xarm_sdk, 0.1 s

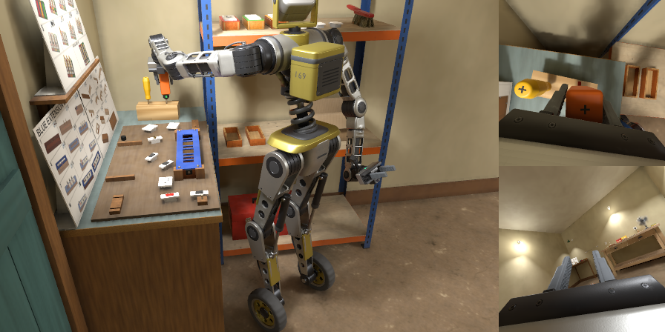R -292 -202 780, -84 22 49, 12 97 -22, 40. L 670 153 1013, 31 -26 -91, -65 -76 -1, 52. Base. Camera -864 1091 1504, 64 -61 -47, -70 -72 -1
right.set_servo_cartesian([-291.9, -201.6, 780.4, -24.4, -57.3, 13.8])
right.set_gripper_position(310)
left.set_servo_cartesian([670.3, 152.8, 1013.4, -179.5, -23.8, -40.8])
left.set_gripper_position(400)
base.move(0.0, 0.0, 0.0)

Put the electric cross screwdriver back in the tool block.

right.set_servo_cartesian([-292.0, -201.6, 780.5, -24.4, -57.3, 13.9])
left.set_servo_cartesian([670.2, 153.3, 1013.1, -179.6, -24.1, -40.8])
base.move(-0.1, 0.0, 0.0)
